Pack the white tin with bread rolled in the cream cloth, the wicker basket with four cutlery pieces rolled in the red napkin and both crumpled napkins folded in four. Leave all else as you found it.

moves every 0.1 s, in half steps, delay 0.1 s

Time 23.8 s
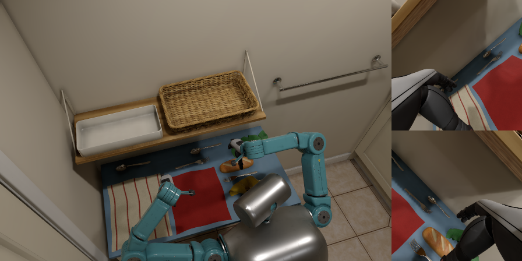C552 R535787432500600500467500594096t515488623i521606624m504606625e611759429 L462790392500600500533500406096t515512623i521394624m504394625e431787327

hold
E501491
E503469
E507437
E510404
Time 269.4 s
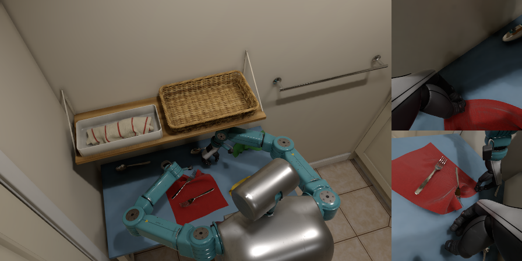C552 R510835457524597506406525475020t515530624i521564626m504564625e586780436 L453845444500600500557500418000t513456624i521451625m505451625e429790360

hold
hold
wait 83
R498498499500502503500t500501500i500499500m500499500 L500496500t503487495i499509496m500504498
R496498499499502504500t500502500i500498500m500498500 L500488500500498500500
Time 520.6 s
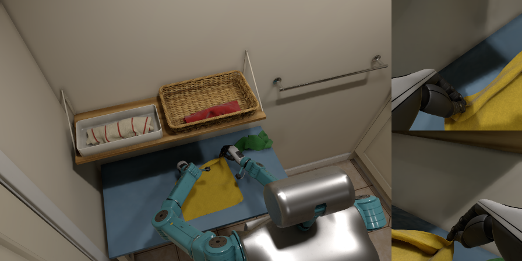C552 R523835467437569536475438574000t509551621i520540622m503557629e597791378 L473839439500600500552500414000t515457625i522451625m504454625e461773350

R501494498e512504501 L494490500500520500500
R501494498e511504499 L492490498500520500500
R501494498e513506499 L492490498500522500500
R501492498 L490488497500522500500
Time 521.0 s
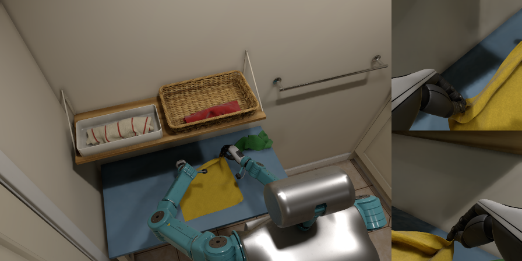C552 R523834467437569536475438574000t509551621i520540622m503557629e600792378 L472837439500600500539500408000t515457625i522451625m504454624e458771348

R503490497 L490486497502524501500
R501488496 L491486495504526499500
R502488494501500498500 L491486493508528500500
R502486494499502496500 L488486492511528499500
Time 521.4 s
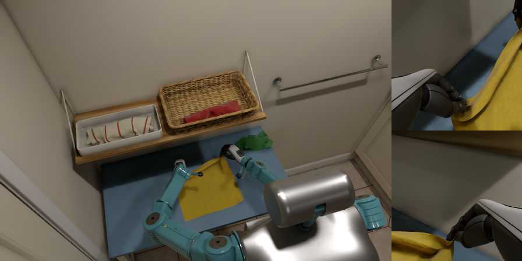C552 R523831466437569536475438574000t509551621i520540622m503557629e604793378 L470834438500600504519504402000t515457625i522451625m504454624e454768345

R502484492499502496500 L488486490515530500500
R503482490499502496500 L488484490517532499500
R503480490499502496500 L486484490519532499500
R503480488497502495500 L486482490521532498500
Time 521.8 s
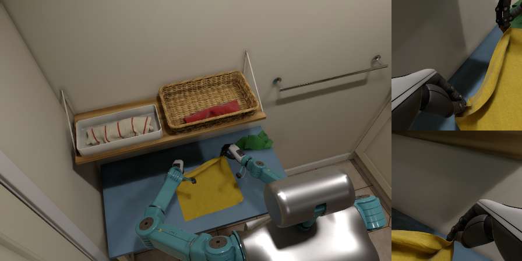C552 R524829464440571536474440575000t509551621i520540622m503557629e612794382 L468831437502599513500513401000t515457624i522451625m504454624e448764338

R503480488498500493500 L491484489521532498500
R504482487498500493500 L490484491521530498500
R503484488497500495500 L490486491518524497500
R503488490499502496500 L489488495513518497500
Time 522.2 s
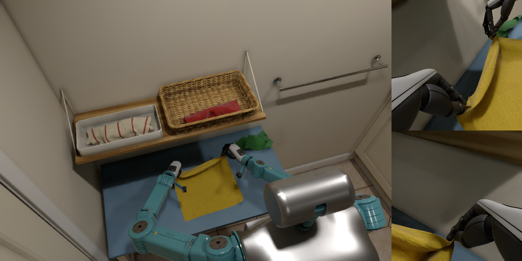C552 R525825462444574536472442576000t509551621i520540622m503557629e618792386 L466827435508596527479528407000t515457624i522451625m504454624e444758336

R502490492499502496500 L491488495511514499500
R501488490499500496500 L495488495511516499500
R503484490497500495500 L494484492511520499500
R506484487498502493500 L494482490513522497500
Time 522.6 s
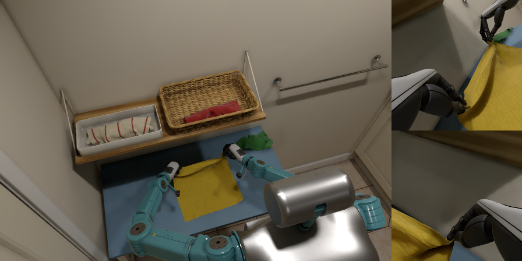C552 R525822459447577535470444577000t509551621i520540622m503557629e621791388 L464824434513593534467537413000t514456624i522451625m504454624e444763331

R506482485498502493500 L494482490514522496500
R504482485498500493500 L493482488512522495500
R506482485495500495500 L493482488511520497500
R506484485495500495500 L495482488511518497500
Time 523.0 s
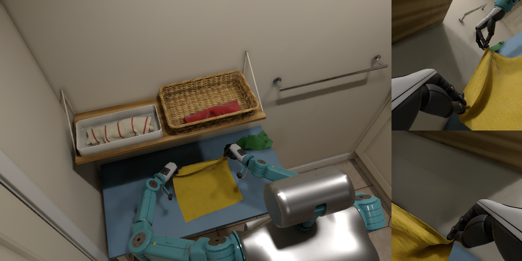C552 R526819456450580534469447579000t509551621i520540622m503557629e624789390 L463820432521589539457545421000t514456624i522451625m504454624e446768328

R506484485496500493500 L496484486509516496500e501502498
R505486483498500493500 L496484486507516496500
R507486483498502493500 L496484486507516496500
R506486485496502493500 L498486485505514495500
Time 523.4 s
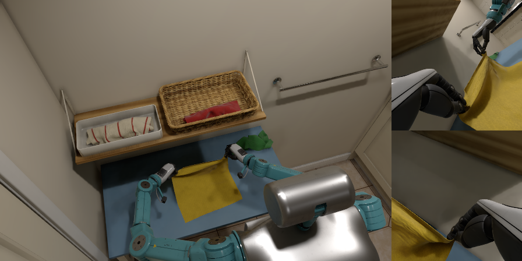C552 R528815452455583532467451580000t509551621i520540622m503557629e626788391 L462816429530585543449552431000t514456624i522451625m504454625e447769327

R506486485496500493500 L498486485505512495500
R506486485497500495500 L497484487505512495500
R506488485497500495500 L497484487505512495500
R506488485495500495500 L497484487504510495500
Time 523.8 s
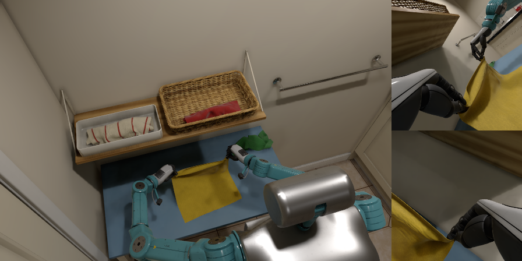C552 R529813449458585530465454582000t509552621i520540622m503557629e628787392 L463813427536583543446556438000t514455624i522450626m504454625e447769327

R506488485496500493500 L497488487504508495500
R506490485498500493500 L497488487504508495500
R506490485497500495500 L499488487504508495500
R505490489497500495500 L499490489501508496500
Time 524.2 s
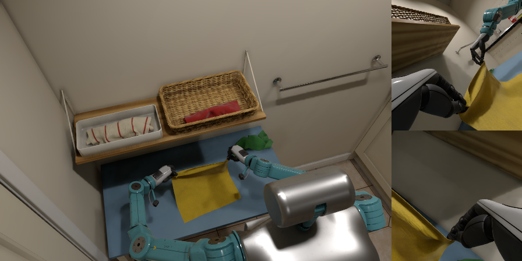C552 R530810446461588528463457583000t509552621i520540622m503557629e628786393 L463810424542580543444560443000t514455624i522450626m503454625e447769327

L497494495501504498500
hold
Lt506466480
hold
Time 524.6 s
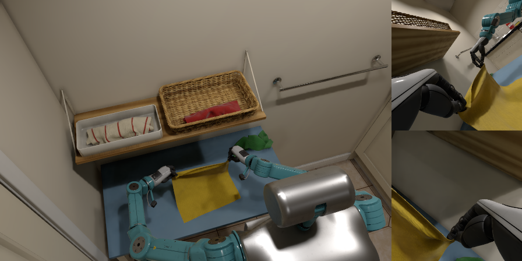C552 R530809445463589527462459583000t509552621i520540622m503557629e628786393 L463809423545578543444562445000t514453623i522450626m503453625e447769327

hold
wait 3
R501496498496500499500 L500498494492498498500
R500494494493500496500 L501494488485498496500
R500490492491500493500 L502492484479498492500
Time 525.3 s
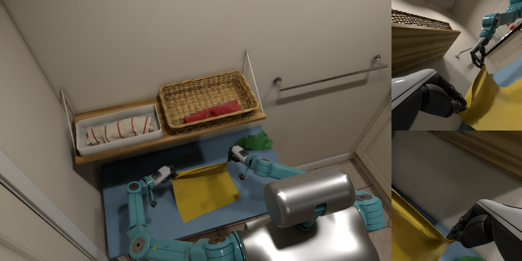C552 R530809444465590524462462584000t509552621i520540622m503557629e628785394 L463808421546580538445560441000t514453623i522450626m503453625e446768326

R499490489492500492500 L502492484475498491500
R499488489490500491500 L503490482474498489500
R497486487488500490500 L503488480472498488500
R498486485486498490500 L504488476468498487500
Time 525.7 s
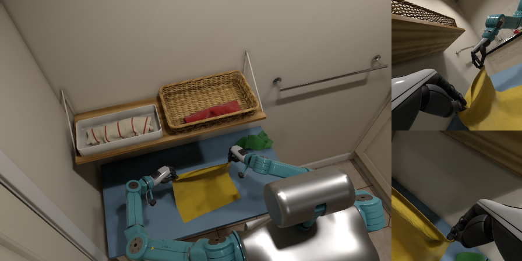C552 R530807441470594519460470587000t509552621i520540622m503557629e626783396 L465807417552581526450553432000t514453623i522450626m503453625e444765325

R499486483487498488500 L504488476468498487500e485474496
R500486485487498488500 L506488477468498487500
R498486485486500490500 L504490478470498488500
R497488487488500490500 L505490481474498489500
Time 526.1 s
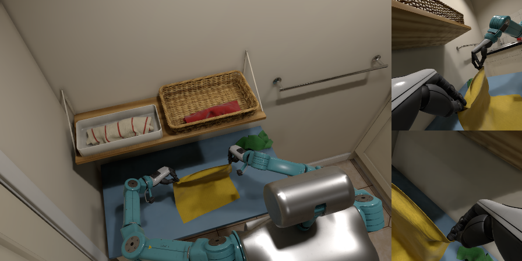C552 R530804437477597509457482589000t509552621i520540621m503557629e622780399 L466804412559580508455541421000t514453623i522450626m503453625e441761324

R497490487490498491500 L505490483476498489500
R499490489492498492500 L505492483478500490500
R500492492491500493500 L504494487482500491500
R499494496495500496500 L500496492
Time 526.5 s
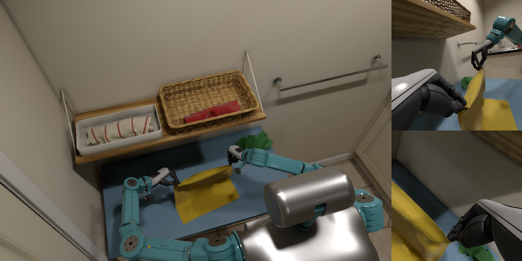C552 R530802435483598502456490589000t509551621i520540621m503557629e619778401 L467802408565576497459532415000t514453623i522450625m503453625e441759324

R501498498 L499500498496500499500
L500500500
hold
hold
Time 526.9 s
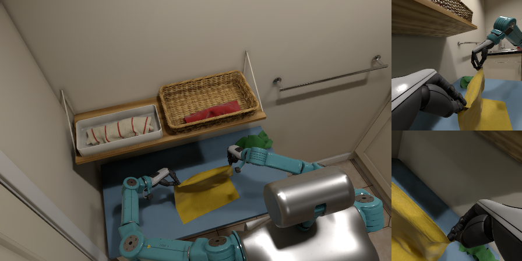C552 R530802434483599502456491589000t509551621i520540621m503557629e619778401 L467802408565575495459530414000t514453623i522450626m503453625e441759324

hold
hold
hold
hold
R500506500502500501500 L501508498506500502500
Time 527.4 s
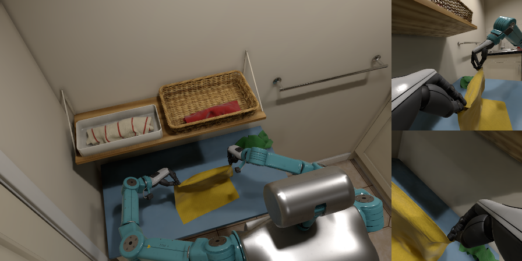C552 R530802434483599502456491589000t509551621i520540621m503557629e619778401 L467802408565576495459530414000t514453623i522450626m503453625e441759324

R501514498506502502500 L499514496512502503500
R501518496507502504500 L499516496513504504500
R501516496507500504500 L499518496513504504500
R501520496507500504500 L502520494515504504500
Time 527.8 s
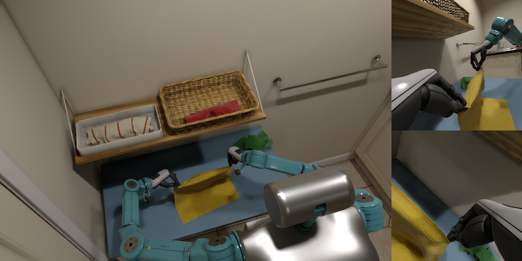C552 R530804434482598505457487589000t509551621i520540621m503557629e620780399 L467805407564577500457536417000t514453623i522450625m503453625e441761323

R501522496507502504500 L500522492517504505500
R502524494507502504500 L501524490517506507500
R502526492509502505500 L501528488519506507500
R501530490509500505500 L502530486521506506500
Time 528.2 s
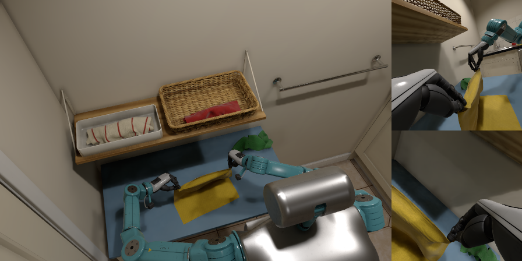C552 R530809433479597511458481589000t509551621i520540621m503557629e623784396 L467810406561579507452544424000t514453623i522450625m503453625e442764320

R501534488509500505500 L502532484521506506500
R504538485511500505500e516518480 L502536480525508507500
R505542481513500506500e519520476 L501540473527510507500e516530480
R506546472513500506500 L502544463529510508500e520538472
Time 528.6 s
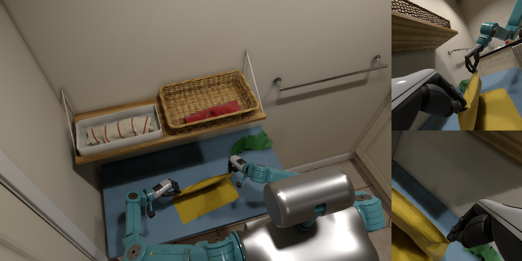C552 R531816431475595518459473587000t509552621i520540621m503557629e626788391 L468817402558580518446554435000t514453623i522450625m503453625e444769317

R508550465513500506500 L504546455531510509500e519536468
R511548461512498508500 L505546454531512509500e521532470
R511548461510498507500 L506544456527512507500e522532475
R510544463509500505500 L507540460517510507500e519526483
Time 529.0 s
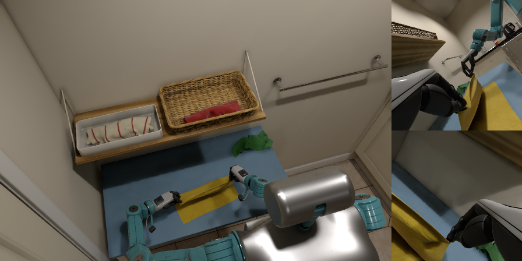C552 R532826424470592527460463584000t509552621i520540621m503557629e630794383 L468827394555577531439563452000t514453623i522450625m503453625e449776311

R510540470509500505500 L507536467509508505500e513516489
R511534476507498504500 L507530475505508504500
R510530480 L508528479501508504500
R509524484504498501500 L505524483499506504500
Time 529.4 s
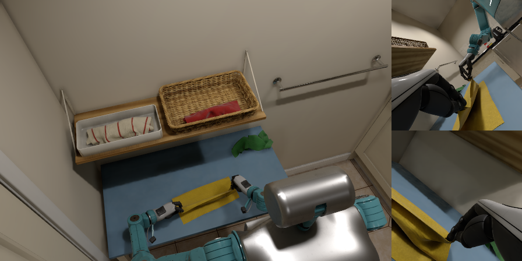C552 R534834418467589531461457581000t509552621i520540621m503557629e633797377 L470834388555577533434564461000t514453623i522451625m503452625e451779310

R509522484504498501500 L504520485499506502500
R508520486504498501500 L505516489498504501500
R507518490 L505514491497504503500
R507516490502498501500 L505514491
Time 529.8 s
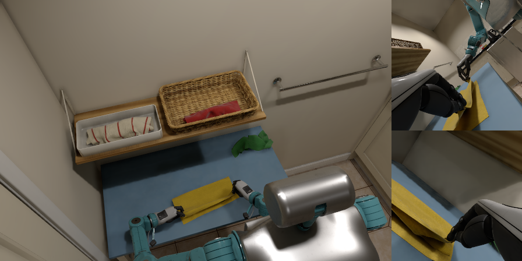C552 R535839415466588533460455580000t509552621i520540621m503557629e635799374 L471838385555578530432563462000t514453623i522451625m503452625e452780310

R507512491 L504512493499504502500
R505508495 L504506495
hold
L498500499
